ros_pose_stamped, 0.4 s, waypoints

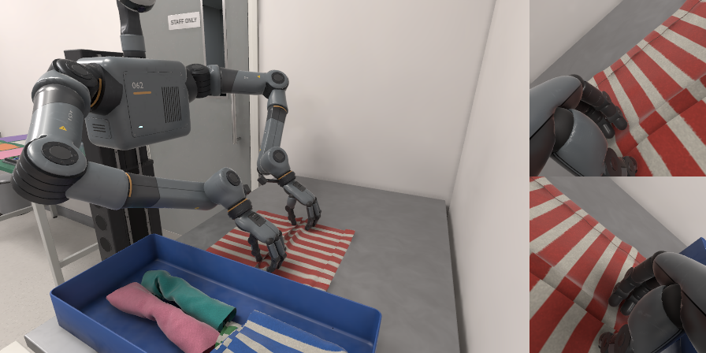R 529 -64 817, 4 1 -100, 100 0 4, 31, tips 17 23 123, 26 70 124, 6 70 124, -15 71 121. L 531 160 817, 2 -1 -100, -100 1 -2, 32, tips 17 -22 123, 26 -71 125, 6 -71 125, -15 -71 121. Base. Camera 834 -623 1260, -46 83 -32, 87 49 0
right_pose: {position: {x: 0.5289, y: -0.0640, z: 0.8170}, orientation: {x: 0.708, y: 0.706, z: 0.016, w: 0.012}}
right_gripper: {position: 0.0306}
right_thumb: {thumb_x: 0.0169, thumb_y: 0.0232, thumb_z: 0.1229}
right_index: {index_x: 0.0256, index_y: 0.0700, index_z: 0.1243}
right_middle: {middle_x: 0.0056, middle_y: 0.0705, middle_z: 0.1244}
right_ring: {ring_x: -0.0147, ring_y: 0.0706, ring_z: 0.1213}
left_pose: {position: {x: 0.5312, y: 0.1600, z: 0.8166}, orientation: {x: -0.704, y: 0.710, z: -0.010, w: 0.006}}
left_gripper: {position: 0.0319}
left_thumb: {thumb_x: 0.0169, thumb_y: -0.0224, thumb_z: 0.1230}
left_index: {index_x: 0.0257, index_y: -0.0706, index_z: 0.1249}
left_middle: {middle_x: 0.0056, middle_y: -0.0711, middle_z: 0.1246}
left_ring: {ring_x: -0.0147, ring_y: -0.0706, ring_z: 0.1208}
base: {forward: 0.0000, left: 0.0000, turn_left: 0.000}

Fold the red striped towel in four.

right_pose: {position: {x: 0.5289, y: -0.0651, z: 0.8122}, orientation: {x: 0.708, y: 0.706, z: 0.015, w: 0.013}}
right_gripper: {position: 0.0000}
right_thumb: {thumb_x: 0.0188, thumb_y: 0.0483, thumb_z: 0.1166}
right_index: {index_x: 0.0245, index_y: 0.0580, index_z: 0.1212}
right_middle: {middle_x: 0.0056, middle_y: 0.0639, middle_z: 0.1224}
right_ring: {ring_x: -0.0147, ring_y: 0.0661, ring_z: 0.1213}
left_pose: {position: {x: 0.5304, y: 0.1608, z: 0.8117}, orientation: {x: -0.704, y: 0.710, z: -0.009, w: 0.006}}
left_gripper: {position: 0.0000}
left_thumb: {thumb_x: 0.0185, thumb_y: -0.0472, thumb_z: 0.1170}
left_index: {index_x: 0.0244, index_y: -0.0567, index_z: 0.1210}
left_middle: {middle_x: 0.0056, middle_y: -0.0633, middle_z: 0.1223}
left_ring: {ring_x: -0.0140, ring_y: -0.0640, ring_z: 0.1208}
